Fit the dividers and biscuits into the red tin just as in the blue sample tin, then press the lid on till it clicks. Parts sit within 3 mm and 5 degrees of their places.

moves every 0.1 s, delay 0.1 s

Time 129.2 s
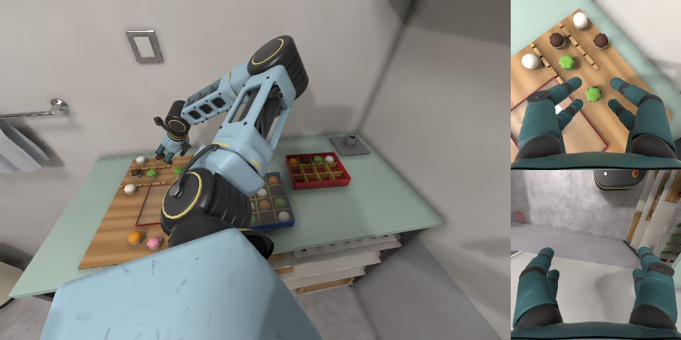C545 R618580221500600500464500593112t519434631i519566631m481566631r481434631e586536153 L419613385454584527551500586038t519527631i519473631m481473631r481527631e508530345 E570544

L494506498
hold
hold
hold
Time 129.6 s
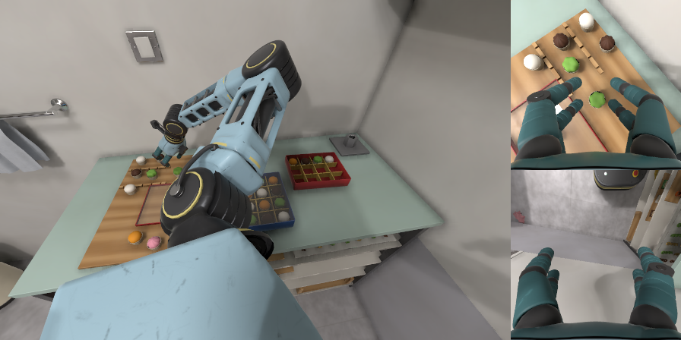C545 R618580222500600500464500593112t519434631i519566631m481566631r481434631e586536153 L417615385453584526549500587038t519527631i519473631m481473631r481527631e505532347 E570544

hold
hold
hold
L500499498
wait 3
L500504500t500503500i500496500m500497500r500503500
L500509500
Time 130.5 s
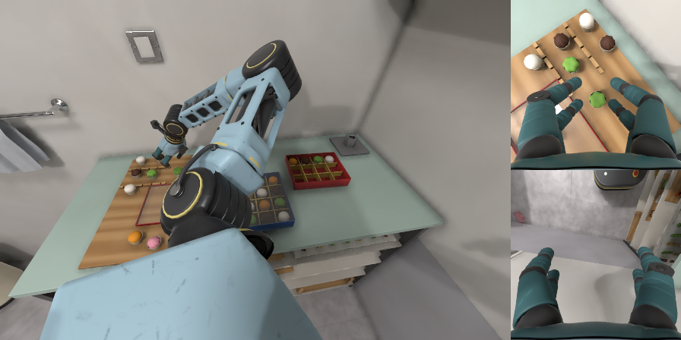C545 R618580222500600500464500593112t519434631i519566631m481566631r481434631e586536153 L417615384453584526549500587038t519527631i519473631m481473631r481527631e505532347 E570544

L500519501i500497500
L500527501501500500500
L500530501
L500528500
